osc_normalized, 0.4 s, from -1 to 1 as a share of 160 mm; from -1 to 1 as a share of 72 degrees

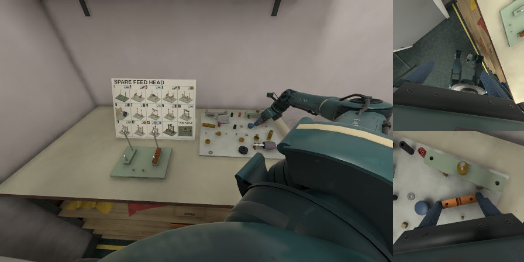R 304 -767 866, 41 -8 -91, -19 -98 0, 81. L 305 177 1165, 0 0 -100, 0 -100 0, 110. Base. Head -42 40. Camera 92 -57 1321, 57 -51 -64, -67 -74 0

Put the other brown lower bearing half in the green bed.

[0.002, 0.001, 0.028, 0.000, 0.000, 0.000, -0.19, 0.000, 0.000, 0.000, 0.000, 0.000, 0.000, -1.00, 0.000, 0.000, 0.000, 0.000, 0.000]
